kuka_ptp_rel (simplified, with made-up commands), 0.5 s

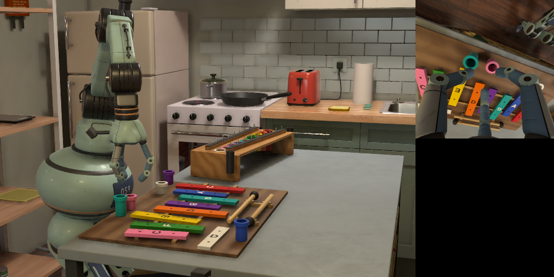R joints 56 36 76 8 64 -140, 321 -485 102, 0 1 -100, 17 99 1, 45, tips 0 -30 146, 27 15 146, -26 15 146. Torso joints 265. Base. Camera 1011 -1837 483, -33 93 -19, 94 33 -1

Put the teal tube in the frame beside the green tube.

PTP_REL {A1 2.35, A2 4.57, A3 -7.04, A4 0.02, A5 2.75, A6 -2.02}
GRIP(44.8)
